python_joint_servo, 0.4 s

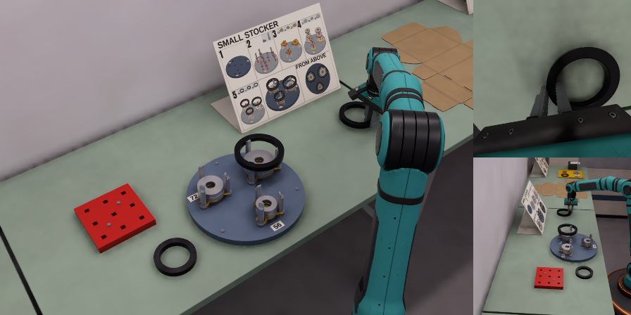R joints 23 13 99 0 68 46, 713 -276 820, 0 0 -100, 93 36 0, 16. Camera -428 429 1899, 70 -16 -69, -24 -97 -2
arm.servo_j([0.401, 0.229, 1.722, 0.003, 1.189, 0.804])
arm.gripper.move(0.016)

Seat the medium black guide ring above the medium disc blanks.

arm.servo_j([0.361, 0.145, 1.630, 0.003, 1.362, 0.845])
arm.gripper.move(0.000)
